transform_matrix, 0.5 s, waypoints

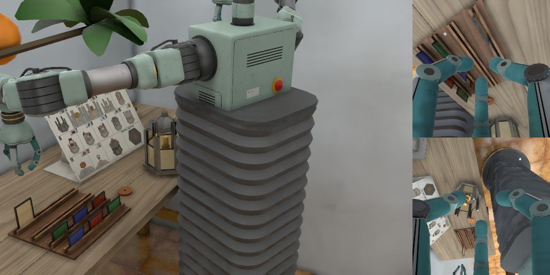R 341 -236 509, 0 0 -100, -95 32 0, 44, tips 0 -30 147, 26 15 147, -26 15 146. L 338 568 211, 0 -1 -100, 93 36 0, 25, tips 0 20 146, 18 -10 146, -18 -10 146. Base. Camera -863 939 854, 67 -61 -43, -67 -74 1
right matrix: -0.316 -0.949 -0.001 0.341 -0.949 0.316 -0.001 -0.236 0.001 0.000 -1.000 0.509; gripper: 0.044; thumb: 0.000 -0.030 0.147; index: 0.026 0.015 0.147; middle: -0.026 0.015 0.146
left matrix: -0.364 0.931 -0.002 0.338 0.931 0.364 -0.006 0.568 -0.005 -0.004 -1.000 0.211; gripper: 0.025; thumb: 0.000 0.020 0.146; index: 0.018 -0.010 0.146; middle: -0.018 -0.010 0.146
base: 0.000 0.000 0.000

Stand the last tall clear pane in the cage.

right matrix: -0.316 -0.949 -0.001 0.342 -0.949 0.316 -0.001 -0.236 0.001 0.001 -1.000 0.509; thumb: 0.000 -0.030 0.146
left matrix: -0.387 0.922 0.000 0.335 0.922 0.387 0.001 0.586 0.000 0.001 -1.000 0.125; gripper: 0.024
